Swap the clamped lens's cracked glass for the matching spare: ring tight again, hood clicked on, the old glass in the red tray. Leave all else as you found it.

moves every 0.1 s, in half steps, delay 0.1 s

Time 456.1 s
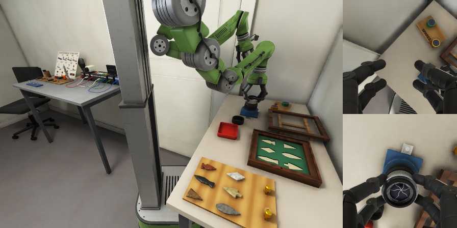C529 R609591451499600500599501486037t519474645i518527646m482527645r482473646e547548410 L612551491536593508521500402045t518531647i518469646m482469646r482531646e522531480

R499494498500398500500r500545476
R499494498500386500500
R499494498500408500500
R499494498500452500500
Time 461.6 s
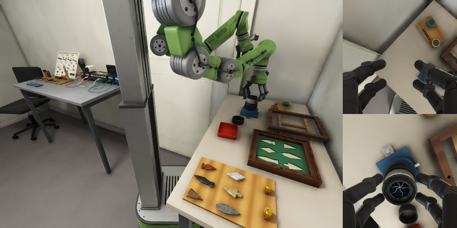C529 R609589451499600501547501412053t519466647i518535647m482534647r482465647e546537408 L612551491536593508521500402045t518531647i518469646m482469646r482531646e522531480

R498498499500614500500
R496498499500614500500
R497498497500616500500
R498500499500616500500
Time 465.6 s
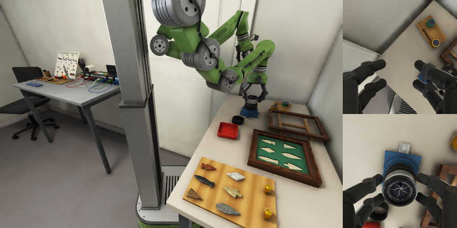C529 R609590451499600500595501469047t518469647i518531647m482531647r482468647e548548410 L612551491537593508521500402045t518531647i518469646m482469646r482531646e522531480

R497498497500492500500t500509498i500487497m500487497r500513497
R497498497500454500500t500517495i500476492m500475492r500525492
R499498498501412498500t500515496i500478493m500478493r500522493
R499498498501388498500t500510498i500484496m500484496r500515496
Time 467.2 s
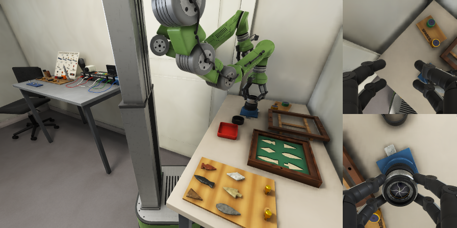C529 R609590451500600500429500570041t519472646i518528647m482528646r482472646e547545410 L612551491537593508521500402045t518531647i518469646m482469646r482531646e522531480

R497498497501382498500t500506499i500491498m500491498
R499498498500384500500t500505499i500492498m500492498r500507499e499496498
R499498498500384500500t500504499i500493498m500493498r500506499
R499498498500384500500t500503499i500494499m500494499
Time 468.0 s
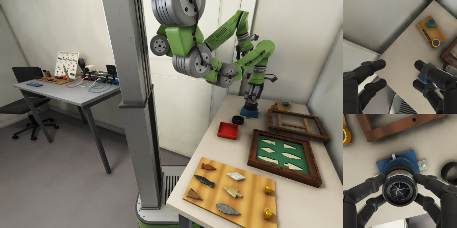C529 R609590451500600500436500423041t519471646i518529647m482529646r482471646e546542409 L612551491537593508521500402045t518531647i518469646m482469646r482531646e522531480

R498496499500382500500t500508498i500489497m500489497r500511497
R498496499500384500500t500511498i500485496m500485496r500516496
R498496499500382500500t500512497i500482495m500482495r500518495
R499496498500384500500
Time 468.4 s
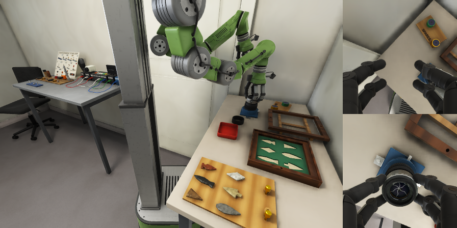C529 R609590451500600500513500401040t519472646i518528646m482528646r482472646e546539409 L612551491536593508521500402045t518531647i518469646m482469646r482531646e522531480

R499496498500384500500t499509497i500485496m500485496r500514496
R499496498500384500500t499507498i500488497m500488497r500512497
R499496498500390500500t499506499i500490498m500490498r500510498
R497496497500428500500e502494501
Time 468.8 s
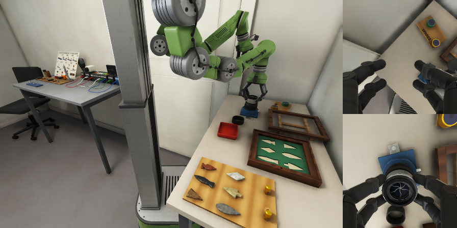C529 R609590451500600500587500450041t519471646i518528646m482528646r482471646e545536409 L612551491536593508521500402045t518531647i518469646m482469646r482531646e522531480

Rt500508498i500488497m500488497r500512497
hold
R497496497500500500500t500507498i500490497m500490497r500510497
Rt499506499i500491498m500491498r500509498
hold
Rt500504499i500493499m500493499r500507499
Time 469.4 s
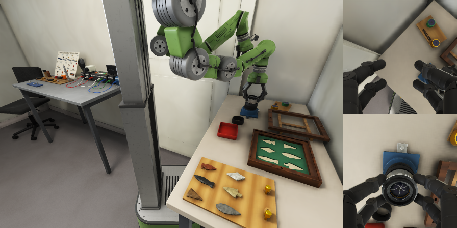C529 R609589451499600500592500461041t519471646i518529647m482529647r482471646e545536409 L612551491536593508521500402045t518531647i518469646m482469646r482531646e522531480

Rt500502500i500498500m500498500r500502500
R498498499500502500500t500499500i500501500m500501500r500499500
R498498499500508500500
R497498497500520500500t500498500i500502500m500502500r500498500
R497498497500556500500t500498500i500502500m500502500r500498500
R499500498500592500500t500496500i500505500m500504500r500495500
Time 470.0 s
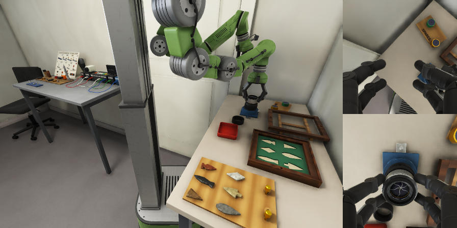C529 R609589451499600500590500456045t519470647i518530647m482531647r482470647e546536409 L612551491537593508521500402045t518531647i518469646m482469646r482531646e522531480

R498500499500612500500t500496500i500505500r500496500
R498498499500616500500i500503500
R498498499501616498500
R497500497501614498500m500501500
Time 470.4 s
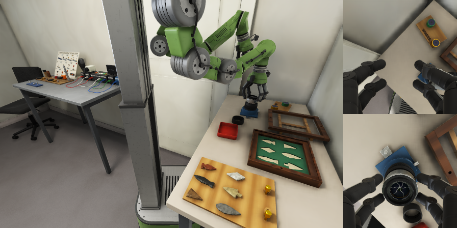C529 R609589451499600500538501407054t519465647i518535647m482534647r482466647e546538409 L612551491536593508521500402045t518531647i518469646m482469646r482531646e522531480

R497500497500614500500
R499498498500616500500
R498498499500616500500
R498500499500616500500
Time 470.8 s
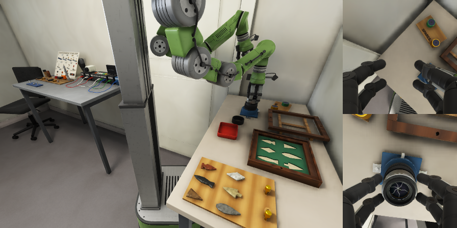C529 R609589451500600501449501414054t519465647i518535647m482535647r482465647e546542409 L612551491537593508521500402045t518531647i518469646m482469646r482531646e522531480

R496500499500614500500
R499498498500614500500
R496498499500616500500
R498498499500616500500
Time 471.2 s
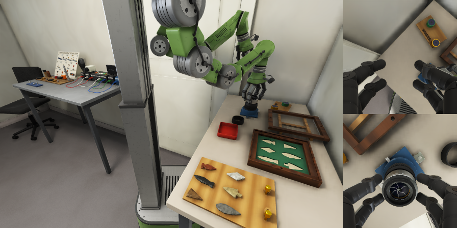C529 R609590451500600500402501478054t519465647i518535647m482535647r482465647e546544409 L612551491537593508521500402045t518531647i518469646m482469646r482531646e522531480

R499498498500616500500
R499500498500616500500
R499498498500616500500
R498498499500614500500
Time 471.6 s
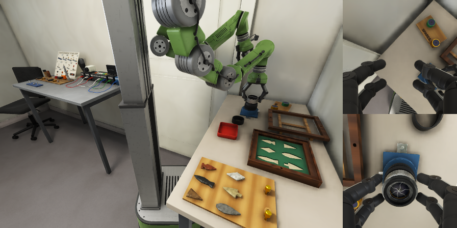C529 R609590451501600500412501548054t519465647i518535647m482535647r482465647e546545409 L612551491537593508521500402045t518531647i518469646m482469646r482531646e522531480

R498498499500614500500
R498498499500614500500
R497500497500616500500
R499498498500616500500
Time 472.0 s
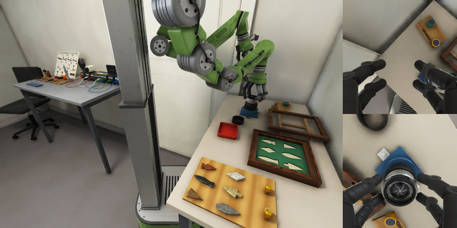C529 R609590451500600499485501599054t519465647i518535647m482535647r482465647e547547410 L612551491537593508521500402045t518531647i518469646m482469646r482531646e522531480

R499500498500616500500
R499498498500616500500
R497500497500616500500
R499498498501614498500
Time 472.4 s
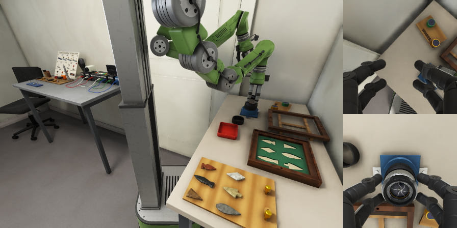C529 R609590451499600499563501578054t519465647i518535647m482535647r482465647e548548410 L612551491537593508521500402045t518531647i518469646m482469646r482531646e522531480

R498498499501614498500
R496498499500616500500
R496498499500616500500
R499498498500608500500
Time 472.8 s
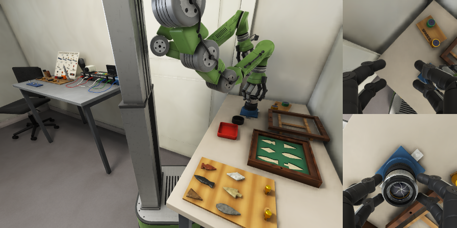C529 R609590451499600500600501507054t519465647i518535647m482535647r482465647e548548410 L612551491537593508521500402045t518531647i518469646m482469646r482531646e522531480

R499500498500570500500
hold
hold
hold
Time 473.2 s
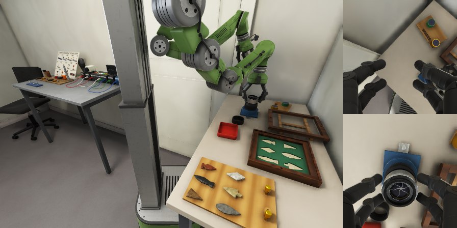C529 R609590451499600500594501467054t519465647i518535647m482535647r482465647e548548410 L612551491536593508521500402045t518531647i518469646m482469646r482531646e522531480

R496498499501500498500t500505500i500495500m500495500r500505500
hold
Rt500505500i500495500m500495500r500505500
R499498498500492500500t500505499i500493499m500493499r500506499
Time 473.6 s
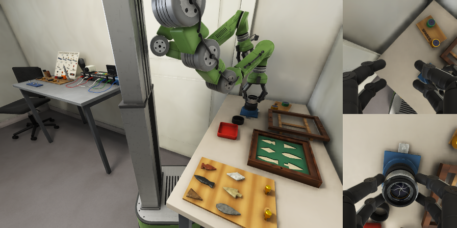C529 R609590451500600500594500467046t519469647i518531647m482531647r482469647e547549410 L612551491537593508521500402045t518531647i518469646m482469646r482531646e522531480

R499498498500454500500t500513496i500480494m500480494r500519494
R499498498500412500500t500521493i500469489m500469489r500531489
R498496499500388500500t499519494i500472490m500472490r500528490
R496496499500384500500t499516495i500477492m500477492r500524492
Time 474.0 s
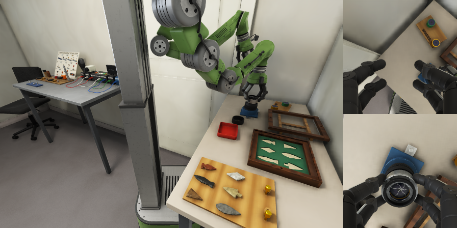C529 R609590451500600499598500517039t519472646i518528646m482527646r482472646e547548410 L612551491536593508521500402045t518531647i518469646m482469646r482531646e522531480

R496496499500382500500t499513496i500481494m500481494r500519494
R497496497500384500500t499510498i500484496m500485496r500516496
R497496497500384500500t499509498i500486497m500486497r500514497
R499496498500382500500t499508498i500487497m500487497r500513497
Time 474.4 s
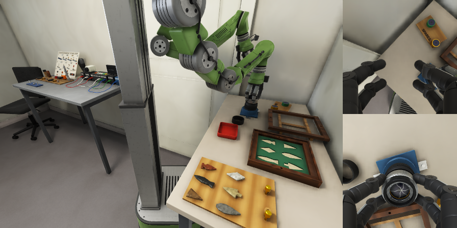C529 R609590451500600500563500578040t519472646i518528646m482528646r482472646e547548410 L612551491536593508521500402045t518531647i518469646m482469646r482531646e522531480

R499496498500382500500i500488497m500488497r500512497
R499496498500384500500t500507498i500489497m500489497r500511497
R499496498500382500500
R499496498500382500500i500490497m500490497
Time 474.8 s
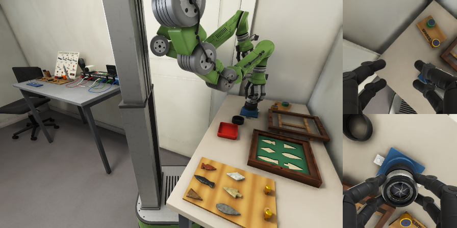C529 R609590451500600500474500597041t519472646i518529646m482529646r482472646e547547410 L612551491537593508521500402045t518531647i518469646m482469646r482531646e522531480

R496496499500382500500i500488497m500489497
R496496499500384500500t499508498m500488497r500512497
R496496499500384500500t499509498i500486497m500486497r500513497
R497496497500384500500i500486496m500486496r500514496
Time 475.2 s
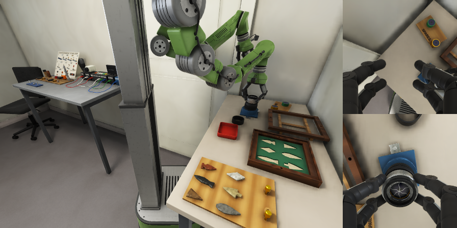C529 R609590451500600500417500555041t519472646i518529646m482529646r482472646e547545409 L612551491536593508521500402045t518531647i518469646m482469646r482531646e522531480

R499496498500382500500
R499496498500382500500m500487497r500513497
R497496497501384498500t500508498i500487497r500512497
R497498497501384498500
